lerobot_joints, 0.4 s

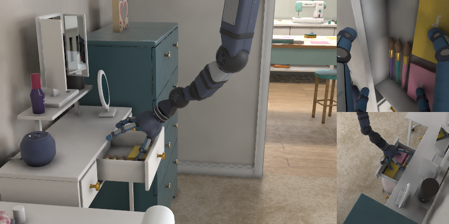R joints 56 3 56 -35 -20 -159, 354 -211 72, 72 -11 -69, -38 77 -51, 150, tips 0 -86 147, 84 -1 147, -2 85 147, -86 0 147. Torso joints 585. Base. Camera 219 1155 625, -1 -95 -31, -100 1 0
{"j1.pos": 56.2, "j2.pos": 2.6, "j3.pos": 56.3, "j4.pos": -34.9, "j5.pos": -19.7, "j6.pos": -158.9, "grip.pos": 100, "thumb_x.pos": 0.0, "thumb_y.pos": -85.9, "thumb_z.pos": 146.7, "index_x.pos": 84.2, "index_y.pos": -1.3, "index_z.pos": 147.1, "middle_x.pos": -2.0, "middle_y.pos": 85.5, "middle_z.pos": 147.0, "ring_x.pos": -85.7, "ring_y.pos": 0.0, "ring_z.pos": 146.7, "t1.pos": 585.3, "forward.pos": 0.0, "left.pos": 0.0, "turn_left.pos": 0.0}

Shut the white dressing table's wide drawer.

{"j1.pos": 61.8, "j2.pos": -4.8, "j3.pos": 77.2, "j4.pos": -43.3, "j5.pos": -31.4, "j6.pos": -151.4, "grip.pos": 100, "thumb_x.pos": 0.0, "thumb_y.pos": -85.8, "thumb_z.pos": 146.7, "index_x.pos": 86.5, "index_y.pos": 0.2, "index_z.pos": 146.6, "middle_x.pos": -0.1, "middle_y.pos": 86.0, "middle_z.pos": 146.8, "ring_x.pos": -85.6, "ring_y.pos": 0.0, "ring_z.pos": 146.8, "t1.pos": 585.2, "forward.pos": 0.0, "left.pos": 0.0, "turn_left.pos": 0.0}
